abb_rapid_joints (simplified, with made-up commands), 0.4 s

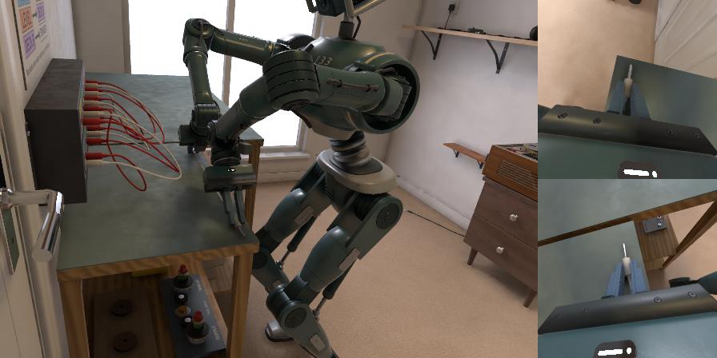R joints 102 16 -128 108 -89 98 -1, 375 -206 16, -2 -70 -71, -100 3 0, 12. L joints 101 21 -128 110 -95 100 -4, 381 230 16, 1 71 -70, 100 -1 0, 12. Torso joints 316. Base. Camera 647 913 448, -40 -82 -41, -91 39 11
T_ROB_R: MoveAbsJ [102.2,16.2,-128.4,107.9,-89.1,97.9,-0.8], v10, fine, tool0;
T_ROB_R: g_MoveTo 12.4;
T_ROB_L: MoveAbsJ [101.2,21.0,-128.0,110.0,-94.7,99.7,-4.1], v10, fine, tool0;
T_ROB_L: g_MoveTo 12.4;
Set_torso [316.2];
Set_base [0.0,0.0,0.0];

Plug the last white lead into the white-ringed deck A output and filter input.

T_ROB_R: MoveAbsJ [107.0,17.3,-127.3,114.1,-91.6,98.7,-5.7], v80, fine, tool0;
T_ROB_R: g_MoveTo 0.4;
T_ROB_L: MoveAbsJ [105.8,22.6,-127.2,115.8,-96.6,100.4,-8.9], v80, fine, tool0;
T_ROB_L: g_MoveTo 0.4;
Set_base [0.3,0.0,0.0];
